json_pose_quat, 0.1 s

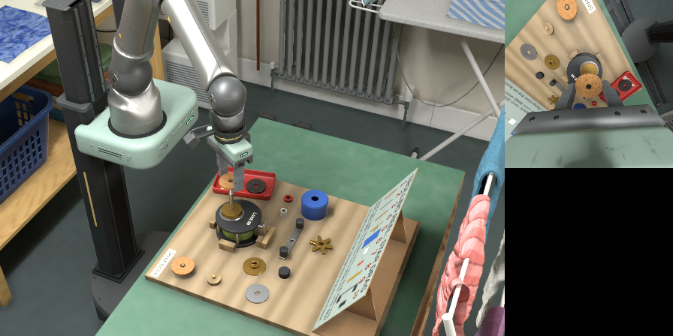R 464 -258 182, 0 0 -100, -86 51 0, 51. Camera 992 -1269 1190, -32 69 -65, 91 42 -1
{"arm": {"position": [0.464, -0.258, 0.182], "rotation": [0.002, -0.493, 0.870, 0.001], "gripper": 0.051}}

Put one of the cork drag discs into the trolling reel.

{"arm": {"position": [0.464, -0.258, 0.169], "rotation": [0.002, -0.492, 0.870, 0.001], "gripper": 0.047}}
